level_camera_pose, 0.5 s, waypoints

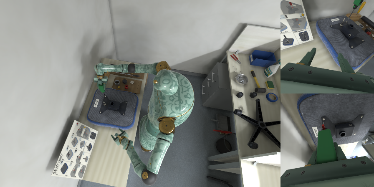R -305 1254 710, -4 90 -43, 100 0 -8, 42. L -151 1331 318, -51 64 58, 75 1 66, 72. Base. Camera 1517, 4 88 47, 100 -4 0
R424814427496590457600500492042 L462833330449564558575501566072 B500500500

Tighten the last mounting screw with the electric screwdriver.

R424817428496590457600500491033
